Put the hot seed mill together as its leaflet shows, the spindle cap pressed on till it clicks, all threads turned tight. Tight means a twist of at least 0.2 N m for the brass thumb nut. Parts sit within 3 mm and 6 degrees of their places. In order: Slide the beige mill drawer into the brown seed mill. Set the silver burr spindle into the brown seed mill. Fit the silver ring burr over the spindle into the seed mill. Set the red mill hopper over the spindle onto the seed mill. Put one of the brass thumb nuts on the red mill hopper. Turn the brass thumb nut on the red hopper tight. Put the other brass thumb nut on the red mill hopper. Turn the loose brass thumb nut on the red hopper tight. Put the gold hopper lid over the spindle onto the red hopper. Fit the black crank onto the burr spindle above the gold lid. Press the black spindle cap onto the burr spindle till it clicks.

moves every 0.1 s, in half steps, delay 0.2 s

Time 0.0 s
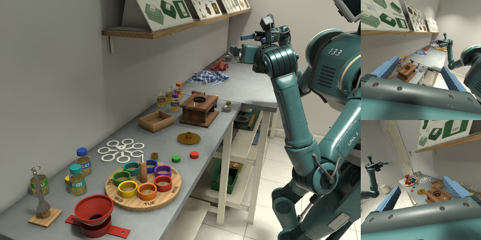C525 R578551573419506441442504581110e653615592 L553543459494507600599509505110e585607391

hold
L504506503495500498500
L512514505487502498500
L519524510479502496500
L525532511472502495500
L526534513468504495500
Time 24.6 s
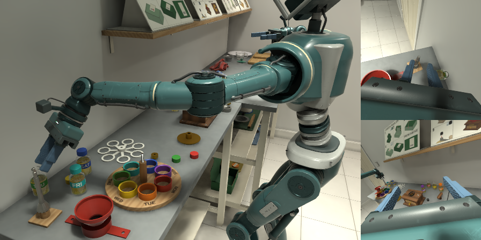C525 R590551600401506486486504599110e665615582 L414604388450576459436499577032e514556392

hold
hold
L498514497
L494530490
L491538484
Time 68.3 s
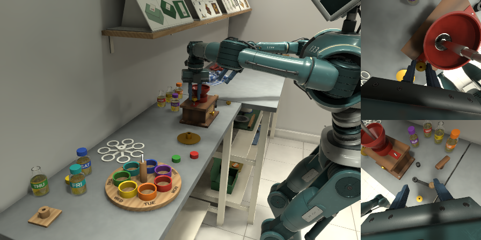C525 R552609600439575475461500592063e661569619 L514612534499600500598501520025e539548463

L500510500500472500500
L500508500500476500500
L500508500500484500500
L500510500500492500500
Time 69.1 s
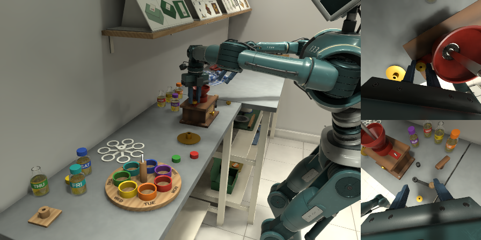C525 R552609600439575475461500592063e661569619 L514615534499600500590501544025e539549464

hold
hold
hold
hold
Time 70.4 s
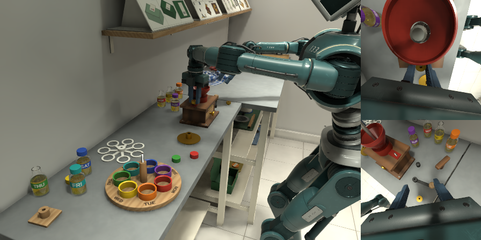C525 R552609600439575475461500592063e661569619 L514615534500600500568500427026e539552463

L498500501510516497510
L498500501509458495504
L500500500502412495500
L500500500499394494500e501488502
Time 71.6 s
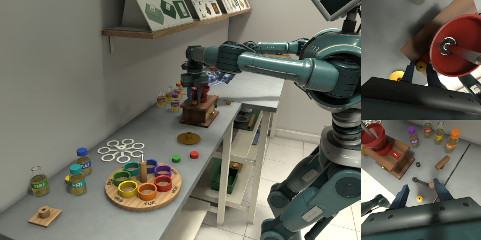C525 R552609600439575475461500592063e661569619 L514615534502600504591496540030e538550461

L500500500502588503500
L500500500501608506500
L499500498501610506500
L499500498503610505493
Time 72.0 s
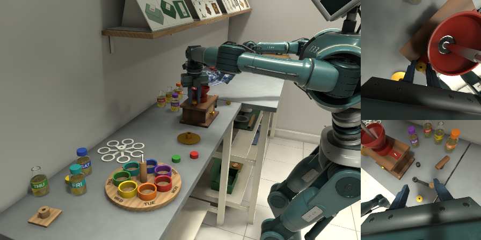C525 R552609600439575475461500592063e661569619 L514615534502600504600498501026e538551461

L499500498503608505500
L497500499504610507500
L497500499504602507500
L497500499503564505500
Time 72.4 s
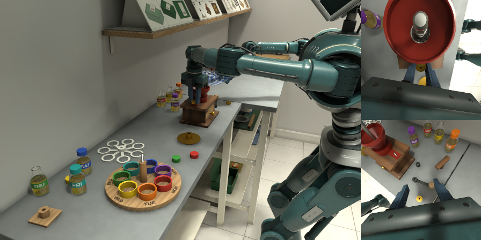C525 R552609600439575475461500592063e661569619 L515615534503600504568501427024e538553461

L497500499501514502510
L497500499500456500506e500488500
L498500501499412498500
L501500502500394496500
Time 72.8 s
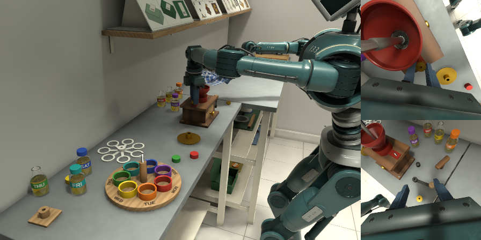C525 R552609600439575475461500592063e661569619 L514615534503600504541502409032e538553461

L501500502500390496500
L500498500497390495500
L500498500499392494500
L500500500500392496500
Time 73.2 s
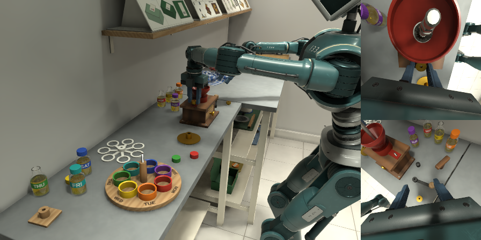C525 R552609600439575475461500592063e661569619 L514615534502600504594500466030e538551461

L500502500498398497500
L500500500498436497500
L501500502499486498489
L500500500501542502500
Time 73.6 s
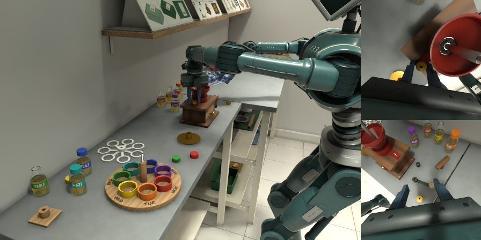C525 R552609600439575475461500592063e661569619 L514615534501600504592497540030e538550461

L500500500502588503500
L500500500503606505500
L499500498503608505494
L499500498501610506500
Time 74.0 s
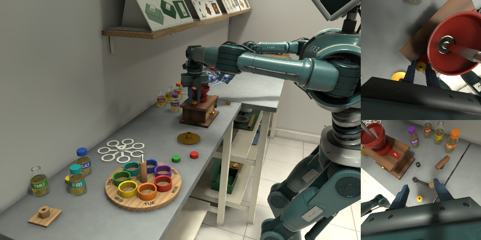C525 R552609600439575475461500592063e661569619 L514615534502600504600498501025e538551461

L499500498502610508500
L497500499504610507500
L497500499503602505500e500500500
L497500499503564505500
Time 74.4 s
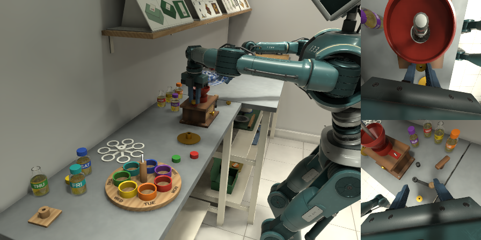C525 R552609600439575475461500592063e661569619 L515615534503600504568501426024e538553461

L497500499502514503510
L497500499500456500506
L497500499499412498500
L501500502498394497500
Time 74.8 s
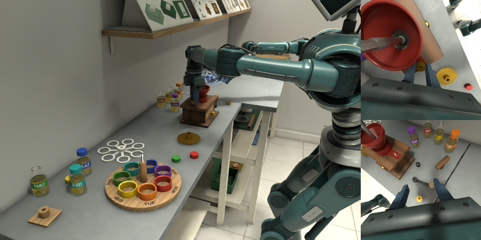C525 R552609600439575475461500592063e661569619 L514615534503600504541502409029e538553461

L501500502500390496500
L501500502500390496500
L500500500499390494500
L500498500497392495500e503486505
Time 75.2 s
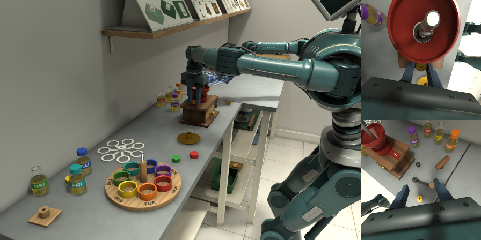C525 R552609600439575475461500592063e661569619 L514615534502600505594500466030e538552461

L500498500497398495500
L500500500499436498500
L500500500500486500489
L500500500501544502500
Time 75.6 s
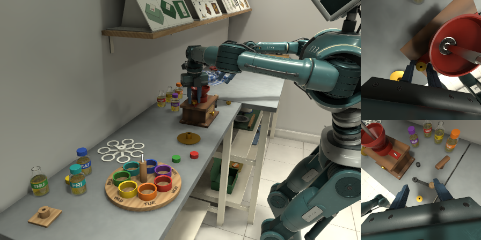C525 R552609600439575475461500592063e661569619 L514615534502600504591497540030e538550461

L500500500502588503500
L500500500503606505500
L500500500503610505494
L500500500501610506500
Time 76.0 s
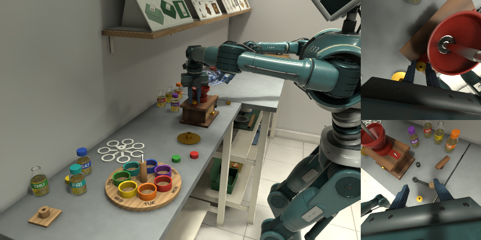C525 R552609600439575475461500592063e661569619 L514615534502600504600498501025e538551461

L500500500502610508500
L498500501504610507500
L498500501503602505500
L498500501503564505500
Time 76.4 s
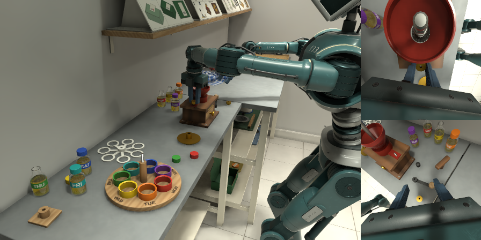C525 R552609600439575475461500592063e661569619 L514615534502600504568502426024e538553461

L498500501502522503500
hold
hold
L498500501502454499510
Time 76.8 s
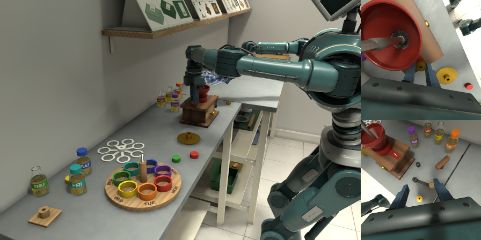C525 R552609600439575475461500592063e661569619 L514615534502600504535503406024e538553461

L498500501501406497506
L498500501500390496500e500488500
L500500500499390494500
L502500499497392495500
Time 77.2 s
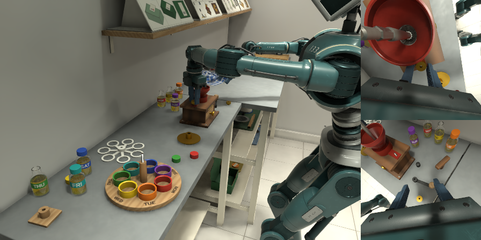C525 R552609600439575475461500592063e661569619 L514615534502600505572502431030e538552461

L500500500497392495500
L500500500499390494500
L500500500500398496500
L500500500499436498500
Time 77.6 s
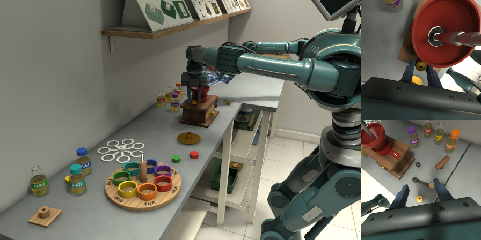C525 R552609600439575475461500592063e661569619 L514615534502600504600498506030e538551461

L500500500499486498489
L500500500501544502500
L500500500500588504500
L500500500501606506500
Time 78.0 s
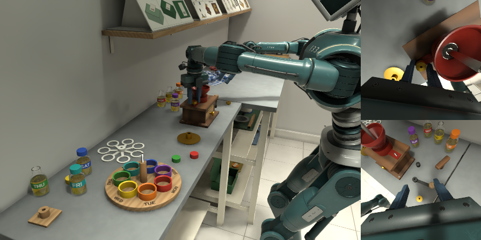C525 R552609600439575475461500592063e661569619 L514615534502600505593496537025e538551461

L500500500503610505500
L499500498503610505494
L499500498501610506500
L497500499502608508500e500496500
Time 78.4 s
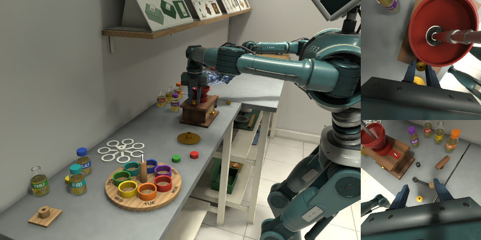C525 R552609600439575475461500592063e661569619 L514615534502600505592500460024e538552461

L497500499504602507500
L497500499503564505500
L498500501501514502510
L498500501500456500506
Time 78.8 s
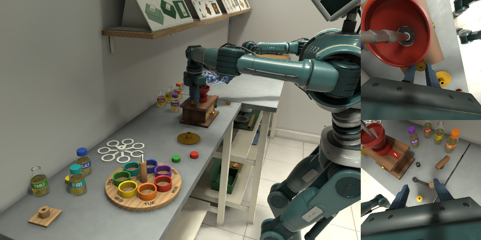C525 R552609600439575475461500592063e661569619 L515615534503600504538503408024e538553461

L500500500501412497500
L500500500500394496500
L500500500499390494500
L500500500497390495500
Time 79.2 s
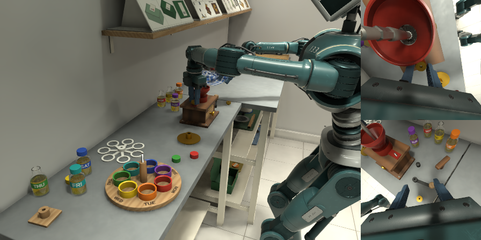C525 R552609600439575475461500592063e661569619 L514615534502600505572502430030e538552461

L500500500497392495500
L501500502499390494500
L500500500500398496500
L500500500499438498500
